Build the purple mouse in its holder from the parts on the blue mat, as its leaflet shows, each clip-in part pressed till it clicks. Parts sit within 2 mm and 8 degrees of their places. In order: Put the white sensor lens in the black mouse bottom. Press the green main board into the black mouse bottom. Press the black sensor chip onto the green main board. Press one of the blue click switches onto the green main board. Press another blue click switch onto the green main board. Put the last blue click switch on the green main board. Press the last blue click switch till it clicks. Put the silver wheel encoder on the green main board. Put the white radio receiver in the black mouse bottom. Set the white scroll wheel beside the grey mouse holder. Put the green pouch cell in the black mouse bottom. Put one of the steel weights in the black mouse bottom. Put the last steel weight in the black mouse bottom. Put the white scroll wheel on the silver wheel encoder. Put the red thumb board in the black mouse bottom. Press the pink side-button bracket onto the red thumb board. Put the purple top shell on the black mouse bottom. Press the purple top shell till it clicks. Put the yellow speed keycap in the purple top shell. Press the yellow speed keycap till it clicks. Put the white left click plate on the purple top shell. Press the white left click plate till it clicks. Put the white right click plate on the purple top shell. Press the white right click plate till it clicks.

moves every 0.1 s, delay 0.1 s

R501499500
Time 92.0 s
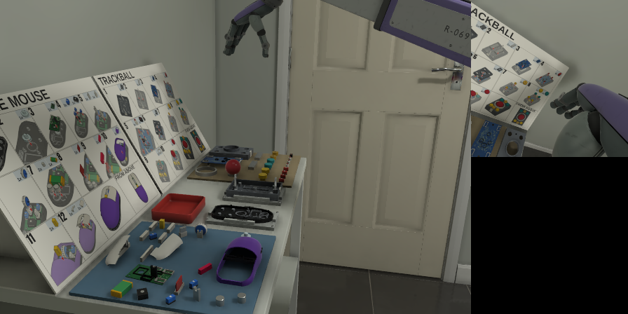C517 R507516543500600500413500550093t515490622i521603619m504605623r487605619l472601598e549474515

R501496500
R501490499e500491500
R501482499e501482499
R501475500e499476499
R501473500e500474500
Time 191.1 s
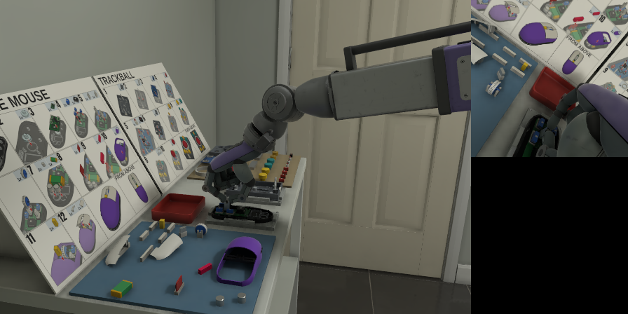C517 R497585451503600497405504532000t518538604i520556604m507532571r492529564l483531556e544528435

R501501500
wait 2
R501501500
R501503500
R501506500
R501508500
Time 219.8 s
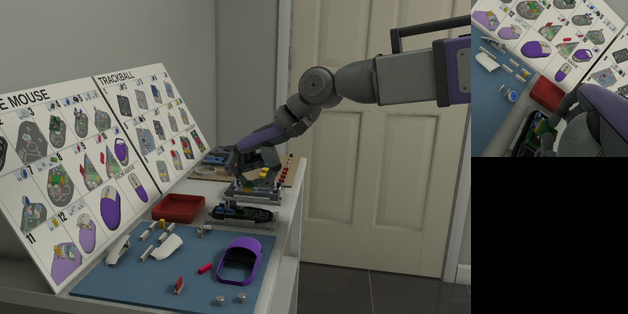C517 R509576448494600501405494529000t519535604i519560605m507533570r493529564l483531557e560521428

R506529506500499500500
R502524502
R501515500
hold
R501500500
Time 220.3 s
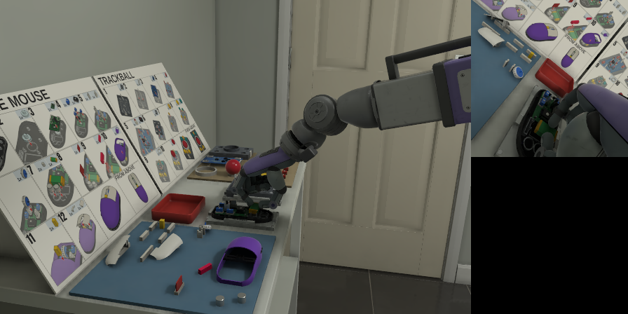C517 R511588450493600501404493528000t519535604i519560605m507533570r493529564l483531557e562532432

hold
hold
R501499500499498501500
R501500500497497503500
R501500500496497503500
R502500501496497503500
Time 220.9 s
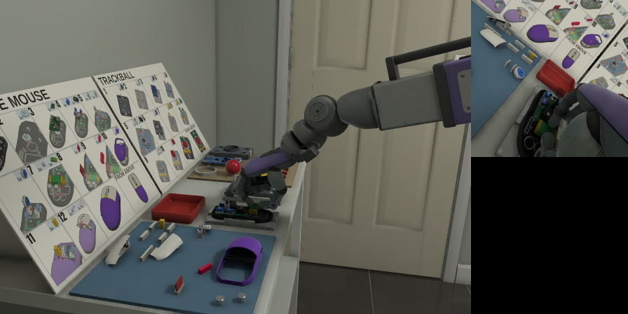C517 R511588450492600499404492526000t519535604i519560605m507533570r493529564l483531557e563533434

R502500501496497503500
R501500501496497503500t499504497
R501501500
R501502500
R501502500
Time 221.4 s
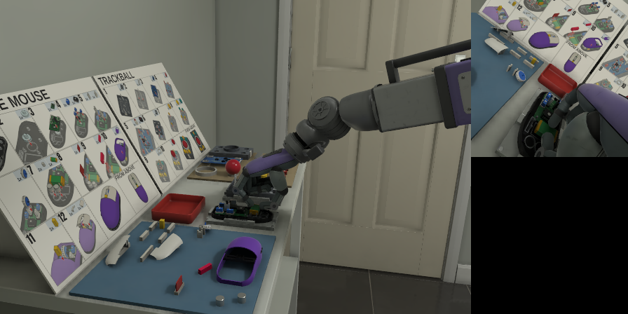C517 R511588450487599493403489522000t518535604i519560605m507533570r493529564l483531557e565534437

R501502500
R501502500
R501502500
hold
hold
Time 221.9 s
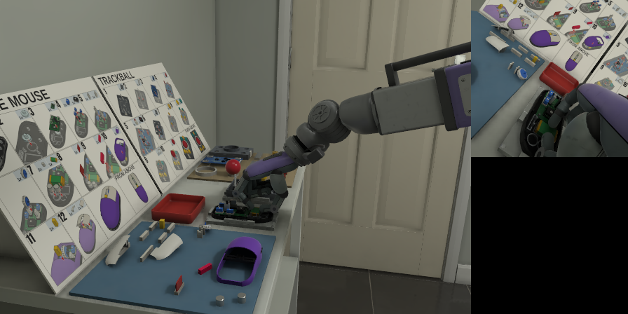C517 R511590450487599493403489522000t518535604i519560605m507533570r493529564l483531557e565535437

hold
hold
Rt499502499i501496498
Rt500501499i500499499r500500499
Rt500499500i500501500r500500501
Rr499500500
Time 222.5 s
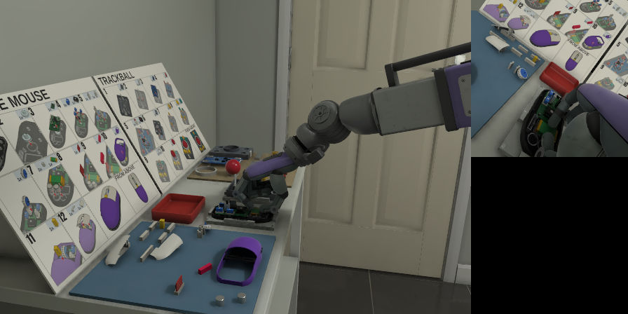C517 R511590450487599492403489522000t518535603i519561605m507533570r493529564l483531557e565535437

Rt500498500i500501500r500500499
Rt500498500i499502500m500500501r500501500
R500496500500499500500r501500500
R500483498500495500500m500500503r499501506l500499505
R499471493501491500500m500500508r499501507l499500504
R495472478501486499500m500501506r499501505l499501508
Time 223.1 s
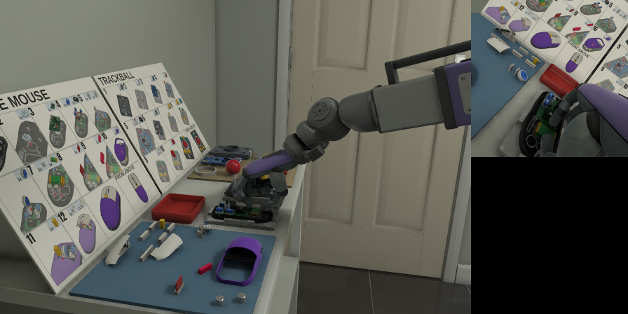C517 R511587450488599492402489519000t518533603i518563605m507533572r493529567l483531558e564533438

R491480464501483498500t499500501m500503510r499501507l499501507
R489490456501482498500r500501503l500501505
R489497454502481498500m499502507r500501503
R489499453502481498500m499501503r500501502l500501502
R489499453501481499500m500501503l500501502
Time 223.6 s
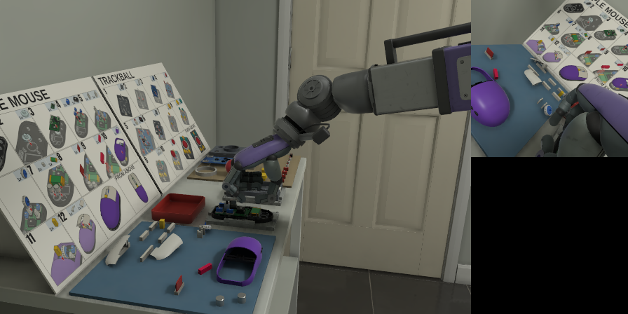C517 R507579432493600493401493489002t517533604i518563605m507535584r492531576l482532567e558525429

R489499452501481499500l500500503
R489499452501481499500r500500501
R489500451502481499500
R489500452502481499500l500500501
R489500452501481499500
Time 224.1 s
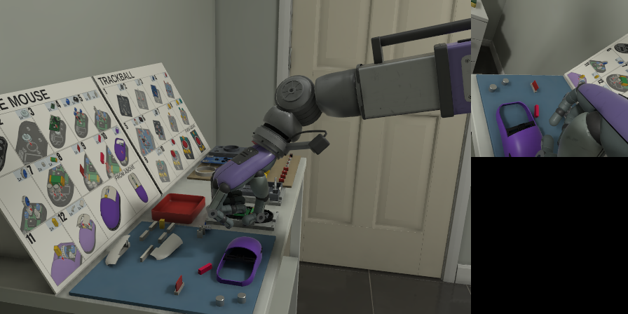C517 R501578407498600496410496457002t517533604i518563605m507536587r492531578l482532570e548524415

R489502454501481500500
R490507457501482500500
R492512464501485500500
R495514474501488500500
R497512484501492500500
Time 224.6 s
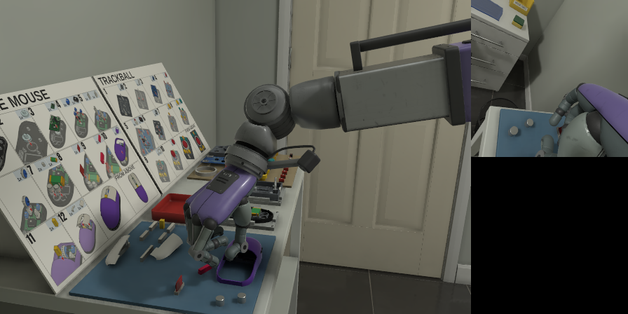C517 R495581384500600499429500430002t517533604i518563605m507536587r492531578l482532570e537526401

R499506493500496501500
R500501498
hold
R501499500500500500500
R502500500
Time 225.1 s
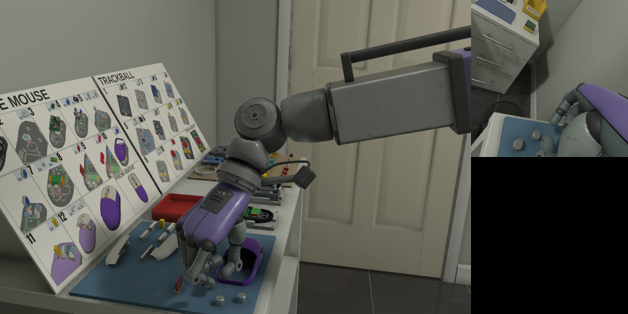C517 R494585380499600500434500425002t517533604i518563605m507536587r492531578l482532570e534529398

R503504500t500503498i500497498m500500498r500500498l501500499
R504508499t500500499i500499500m499500500r500500499l500500501
R503509499t500501500
R502508500t500499501m500500501
R501507500
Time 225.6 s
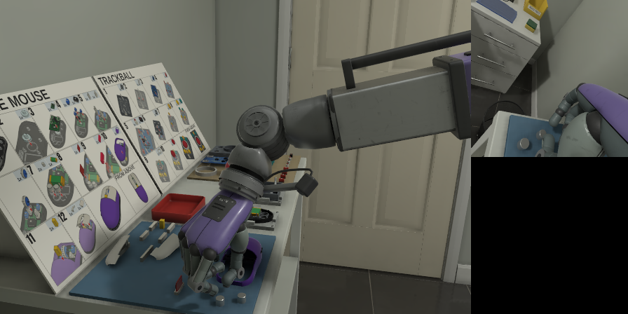C517 R495588379500600500434500425000t517534603i518562605m506536586r492531578l482532570e535531397

R501505500
R501503500
R501502501
hold
hold
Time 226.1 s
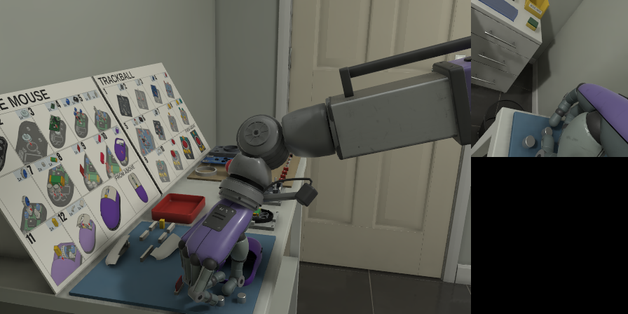C517 R495591379500600500434500425001t517533604i518562605m506536587r492531578l481532571e535534397

Ri500499500
Rt500504500i501496499
Rt500505500i501495499
Ri501495499
Ri500495499
Rt500499499i500499499l501501500
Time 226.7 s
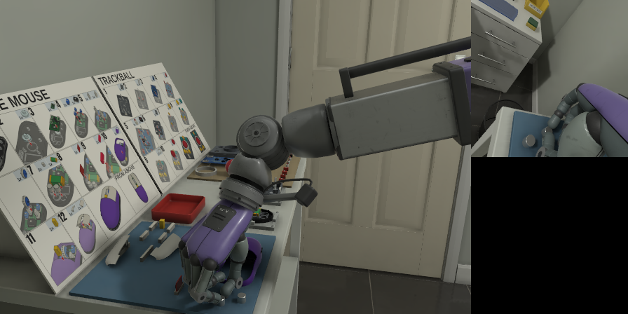C517 R495591379500600500434500425000t517537605i519558604m506536587r492531578l481532571e535534397

Rt501502497i501497498m500499496r500499497l501500497
Rm500498496r500499496l502499496
Rt501504498i501496498m500498496r500499496l502499496
R501496501t500504498i501495497m500498496r500499496l502500496
R501492501500499500500m500498496r500499496l501499496
R502486502500498500500m500499496r500499496l501499496
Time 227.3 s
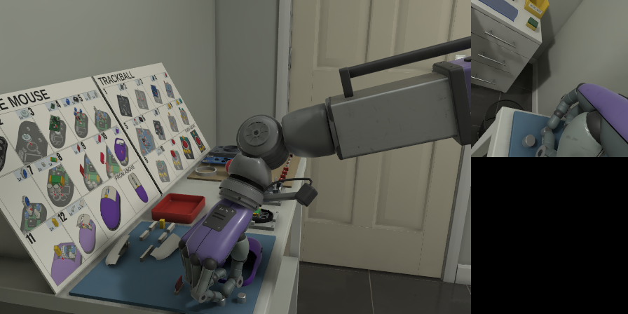C517 R495591379500600500434500425000t518537604i520557603m507534582r492530574l483531565e535533397

R502480503500497500500m500499496r500499496l501499496
R504477514500494499500t500504497m500499496r500499496l501500497
R509479529499490499500m500499496r500499496l501500498
R512485543499488499500m500499496r500499496l500501498
R514493549500487499500
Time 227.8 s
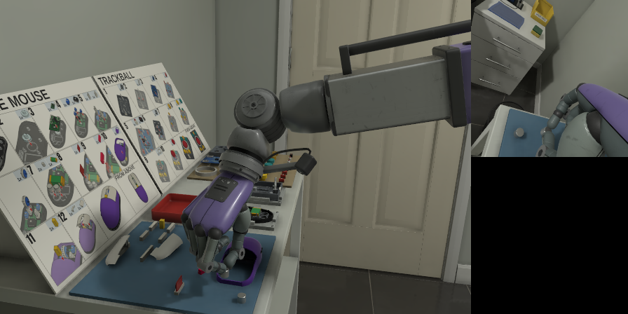C517 R497581385500600500442500419000t518537604i520557603m507532575r492529568l484530559e534526404

R514498552500487498500m500500497r500500497l500501499
R515499552500487498500
R515499553500486498500
R515499552500486498500m500501498r500501498l501500500
R515500552500487498500
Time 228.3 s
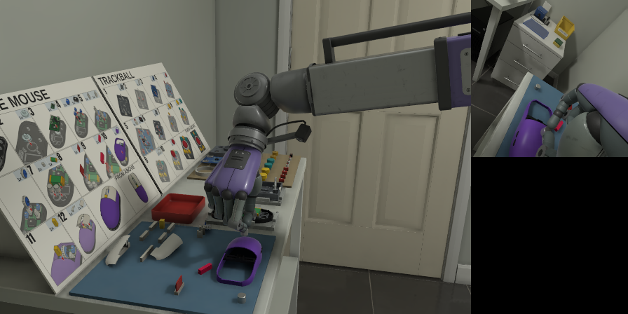C517 R504580411502600500463500407000t518537604i520557603m507532571r492528565l483531557e533524428

R515500552500487499500
R516500552501486499500
R515501551501486498500
R513505545501488498500
R510511537501490499500
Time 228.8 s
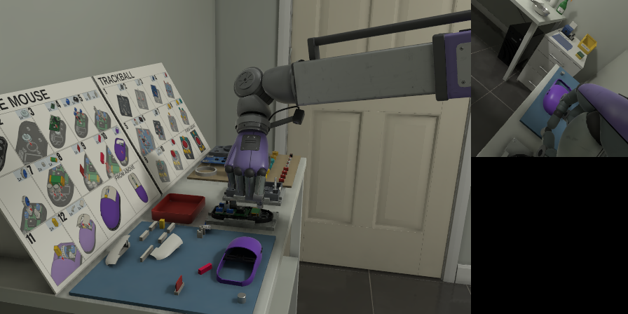C517 R512580438504600500486501401000t518537604i520557603m507532570r493529564l483531557e531525453

R507516523501492499500
R504517510501495499500
R502512502
R501505501
hold
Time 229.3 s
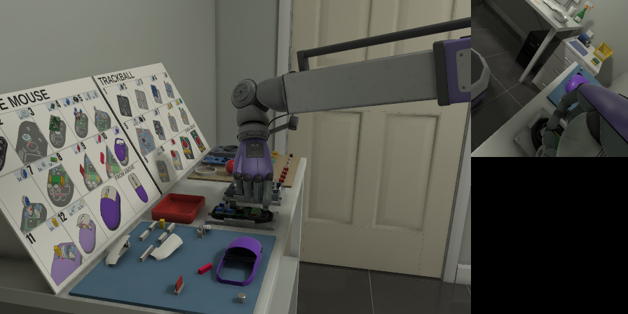C517 R515587449505600502498502400000t518537604i520557603m507532570r493529564l483531557e529531462

R501499500
hold
hold
R501499500500500504500
R502499500501500508500
R502499500501500509500
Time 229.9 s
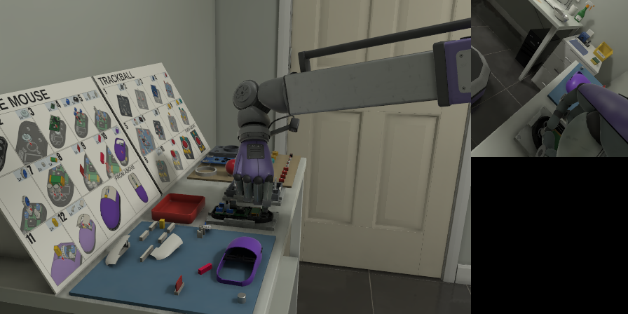C517 R515588449502600502498502400000t518537604i520557603m507532570r493529564l483531557e530532462

R502499499501500509500
R502500500501500510500
R502500500501500509500
R501500500500500506500
R501500499
